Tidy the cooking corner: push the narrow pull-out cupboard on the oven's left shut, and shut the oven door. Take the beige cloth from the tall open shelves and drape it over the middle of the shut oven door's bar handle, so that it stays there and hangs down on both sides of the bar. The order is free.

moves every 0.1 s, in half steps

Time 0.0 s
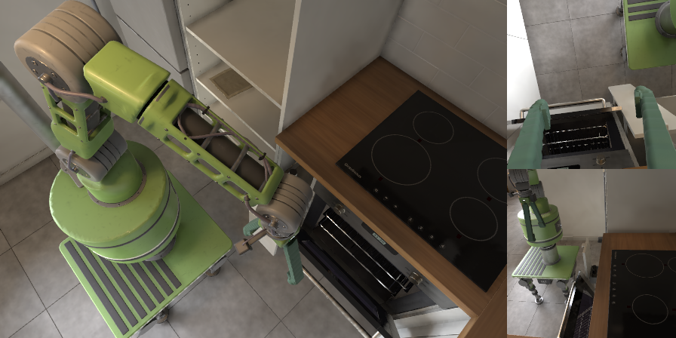C561 R512712305500600500432500574140e435587344

R500500500500500500460
R502508491498502501460
R502520479494502500460
R506538461488504501460
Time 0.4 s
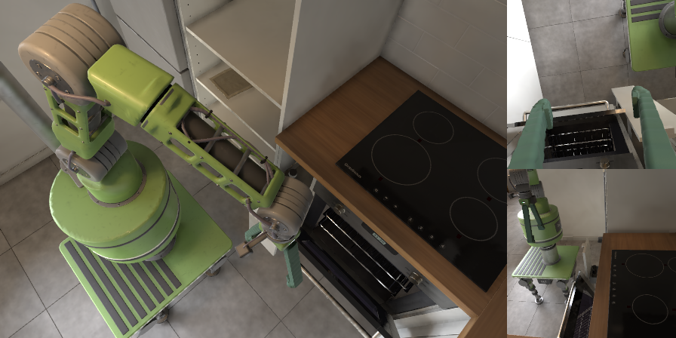C561 R513715301500600497433502574128e436587343

R508554446482506501460
R513568436477506500460
R516576433474504497460
R521582436476502494460
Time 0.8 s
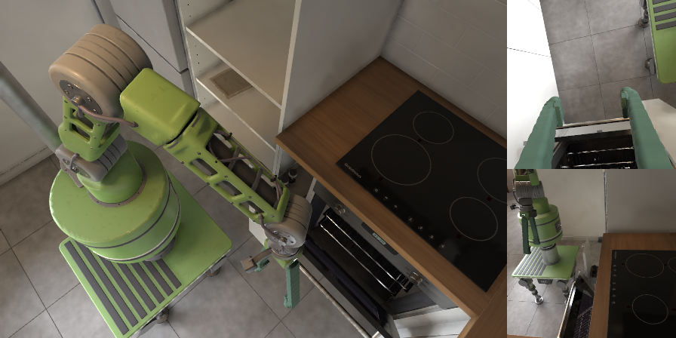C561 R516730287500598481436515576092e445592339

R529586440477498492460
R534590453480494489460
R537594471484492486460
R538596489489490484460
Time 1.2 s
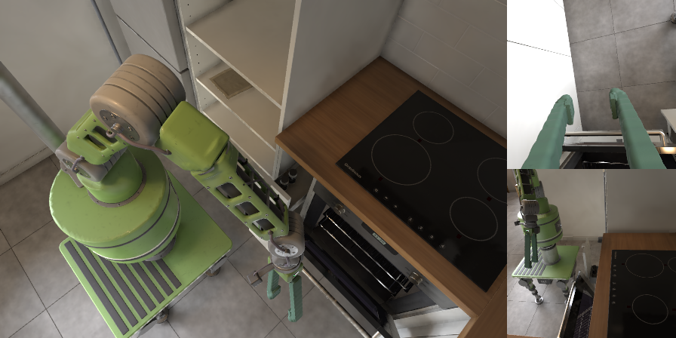C561 R523751278508595469435529571056e456601334

R540600508495488483460
R537598527501486483460
R530594546508486485460
R521590559513486488466
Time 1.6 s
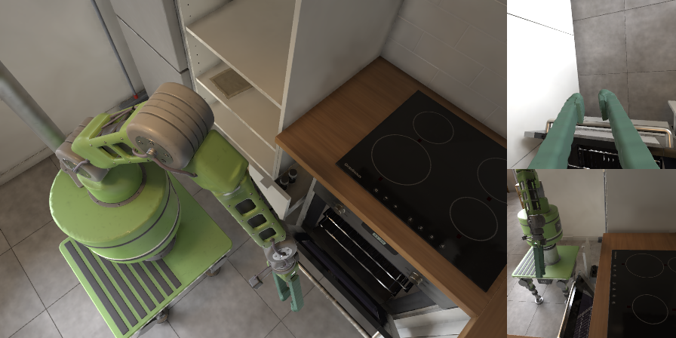C561 R530772285521594473432533565020e466611330

R513586567516486489500
R508582573520488490500
R506578573523490492500
R507582569524492491500
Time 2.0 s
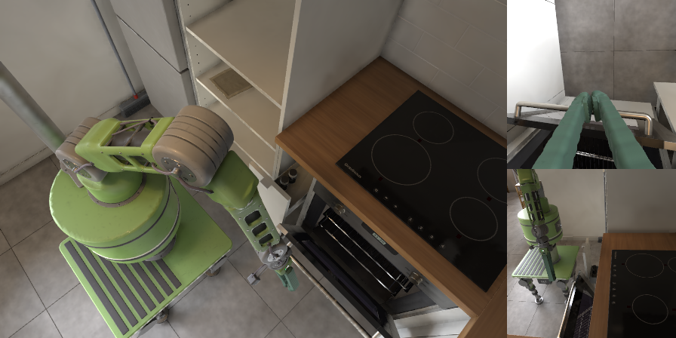C561 R532788299528595487429530564000e474621327

R511590561529494492500
R516596548533498491500
R519600532535500490500
R520602519535502490500
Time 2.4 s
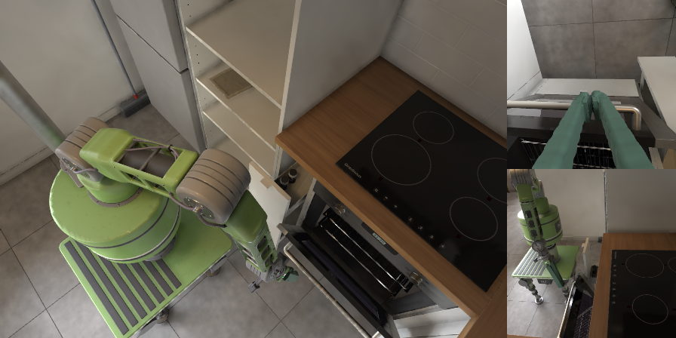C561 R536809310533594509429519568000e481640317

R512604513535504490500
R505598517533506493500
R501584527530506496500
R509552533522504498500
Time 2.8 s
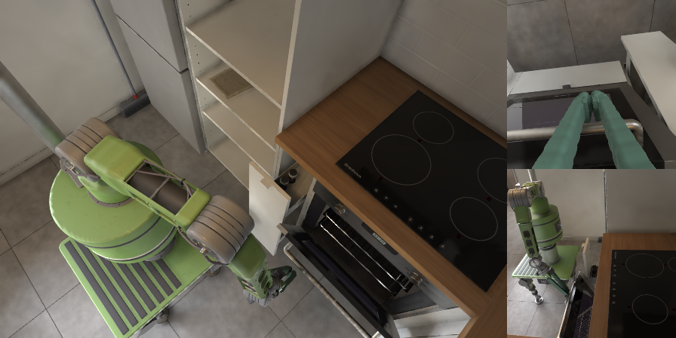C561 R537832316537587533432502573000e483665305

R524516533
R535490534502500499500
R541478536
R549472540
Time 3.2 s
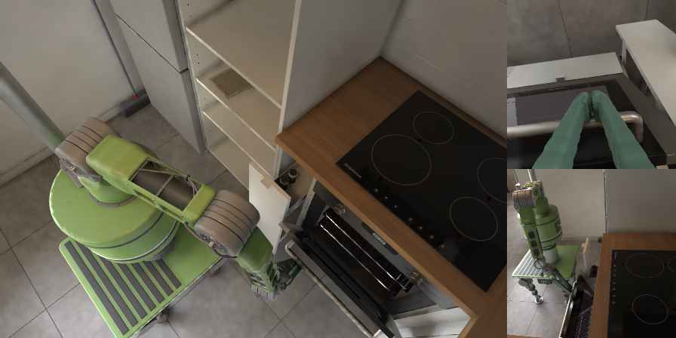C561 R543831323537586535432500574000e486668309

R560464552
R566464556
R566468558
R566472558
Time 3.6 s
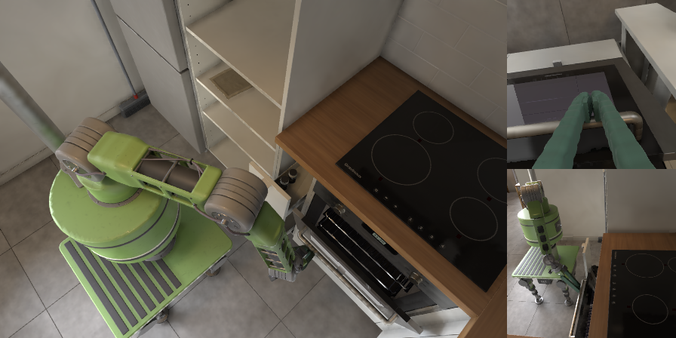C561 R555823334538586535432500574000e491663320

R569474560
R563478553
R552484545
R543490536
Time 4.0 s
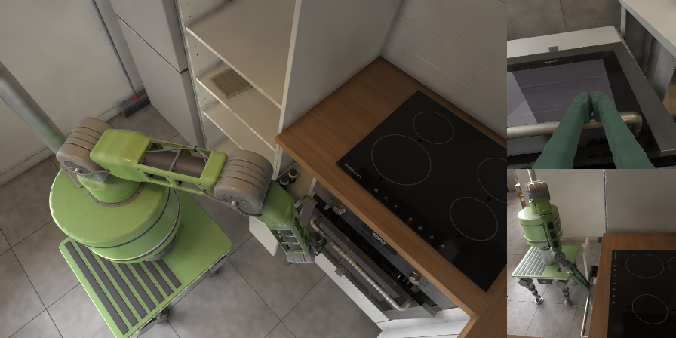C561 R567818345537586535432500574000e495661330

R533492528
R519496515
R507498504
hold
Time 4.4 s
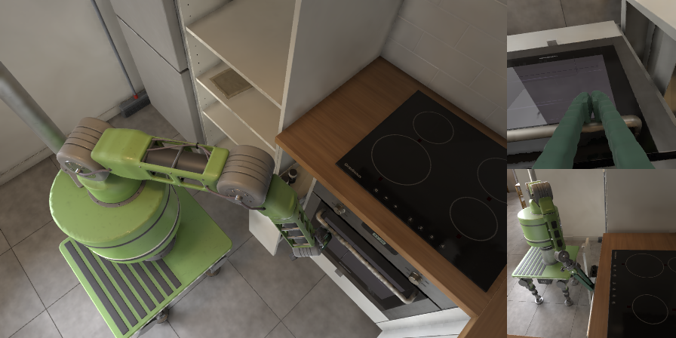C561 R572817349538586535432500573000e496662334

hold
R498498499
R484496494
R466492489501500498500
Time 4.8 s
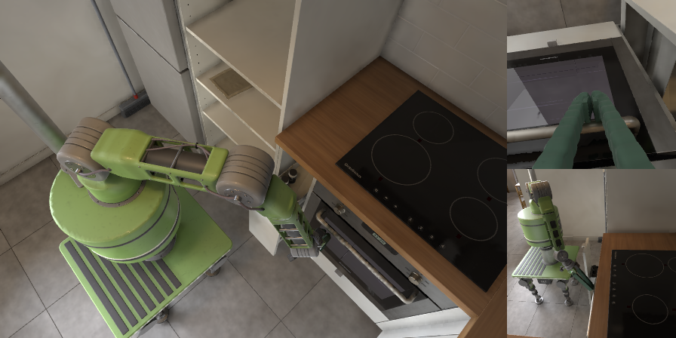C561 R570817348538586535432500574000e496661333

R439486482503500497500
R416482476503500497500
R401480474503500497500
R396478479505500496500
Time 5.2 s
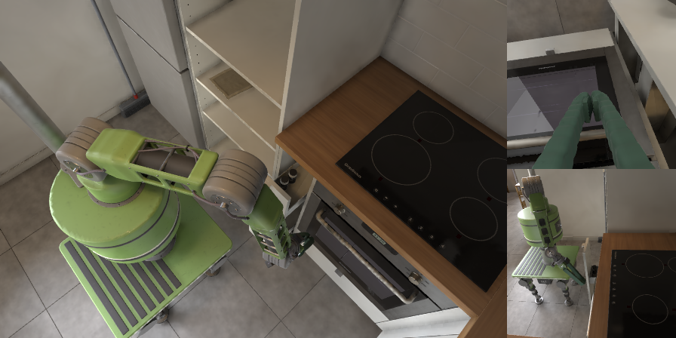C561 R551813343541583537433501574000e491653325

R393478495
R392480514504498499500
R401482538
R408484557502498499500
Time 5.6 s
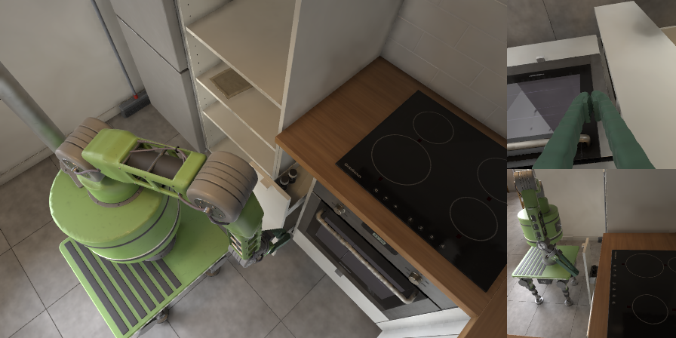C561 R528808347543582538433501574000e485645319

R417486575
R424486584
R428488585
R436490582
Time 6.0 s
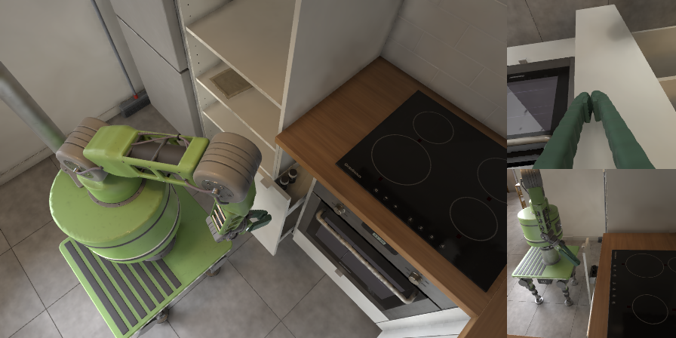C561 R511805365543582538433501574000e487642328

R467492576
R502496566
R525500551
R537500542
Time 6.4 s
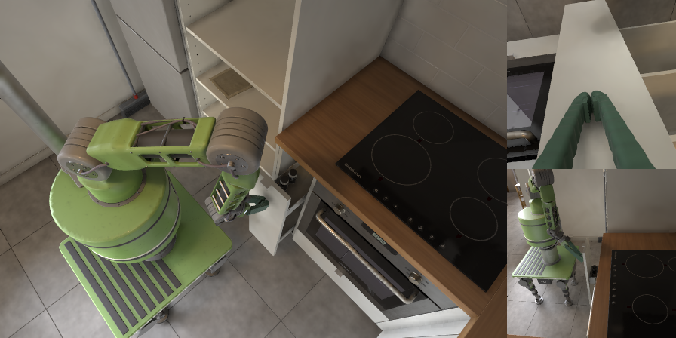C561 R512804378542582538433500574000e492641342

R550498544
R563498555
R572498563
R571498561
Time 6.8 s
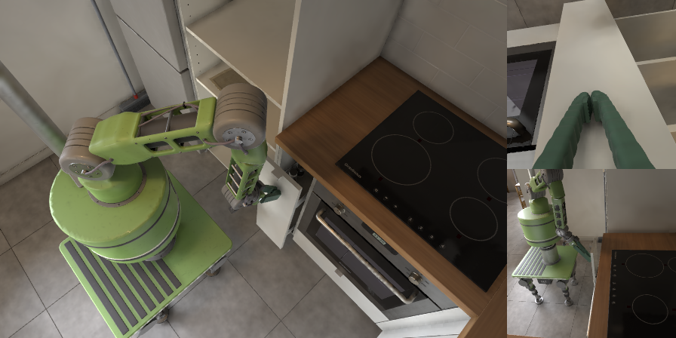C561 R525804390542582538432500574000e493640357

R569498560
R564500557
R552500545
R535500530
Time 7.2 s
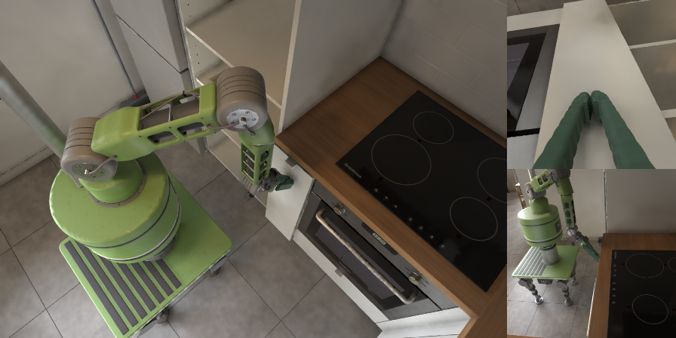C561 R537804401542582539432500574000e493640368

R516500514
hold
hold
hold
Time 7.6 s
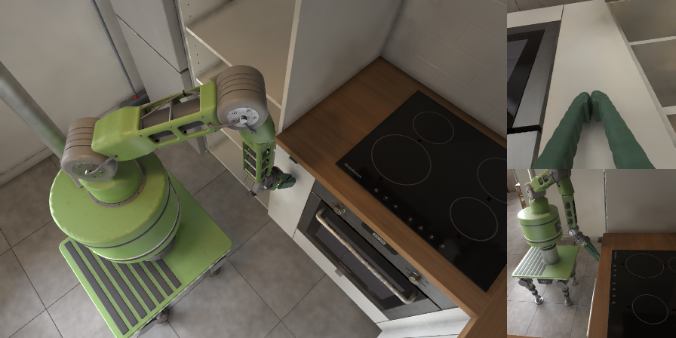C561 R538804403542582539432500574000e493641370

R500500500
hold
hold
hold
R483496507500498500540
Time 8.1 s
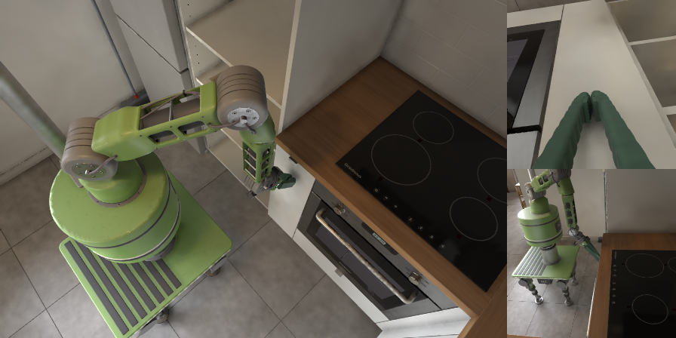C561 R538804403542582539432500574000e493641370

R465492514500498500540
R443490526500496500540
R427488537499496502540
R419484550501496502540
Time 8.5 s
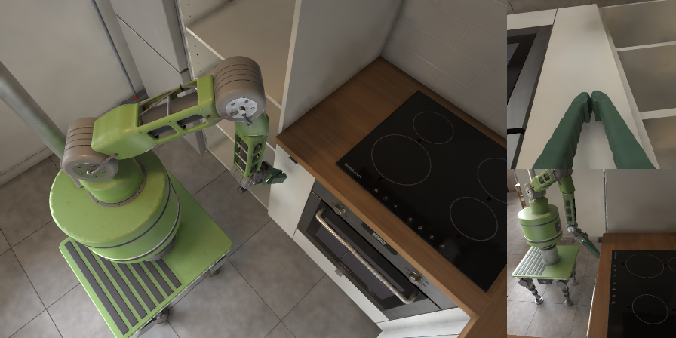C561 R529803407541582540431500572000e491637375

R415482561502496499540
R419484567502496499540
R423484572502498499540
R428482576501500498540
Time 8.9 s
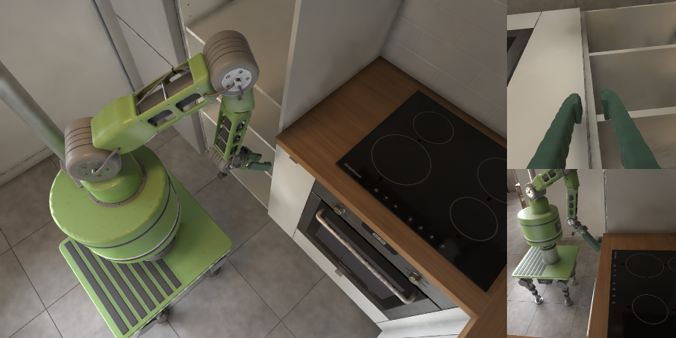C561 R511799420541582541429500571032e486635393

R434482583503502497533
R441484587505502496500
R446484590505502496500
R446484590503504497500
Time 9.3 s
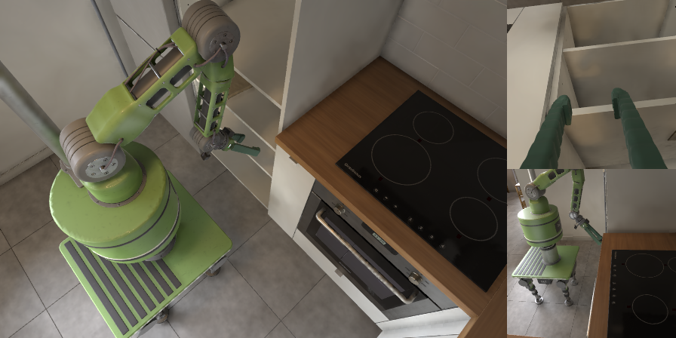C561 R495794441544580542431501572070e472633417

R445484592503504497500
R447484592505502496500
R449484591505502496500
R447484592505504496500
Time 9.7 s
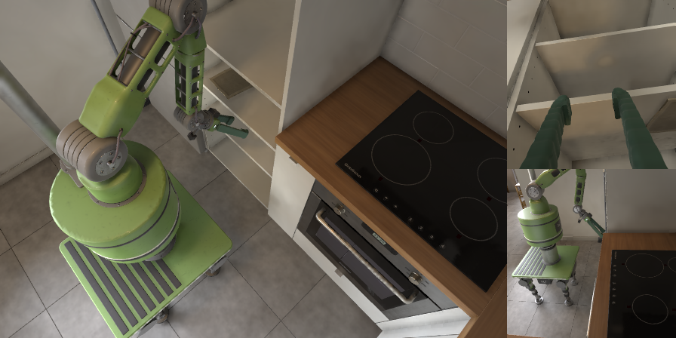C561 R483791462547577542433500574070e451631436

R447484592505504495500
R446486590503504495500
R447486592503504497500
R448484594505504496500
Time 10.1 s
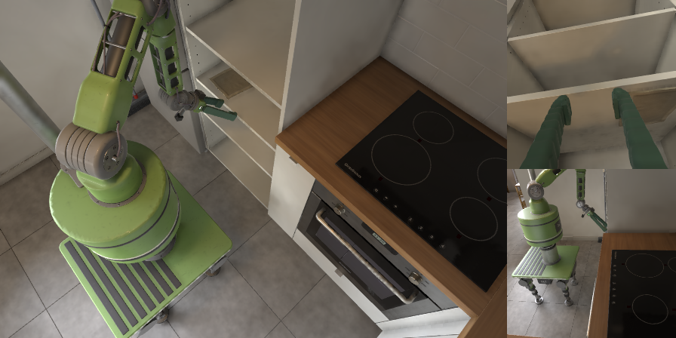C561 R471787482552574542436501577070e428629447

R451484593505502496500
R460492594503502497500
R473500595503502497500
R489512593503502497500
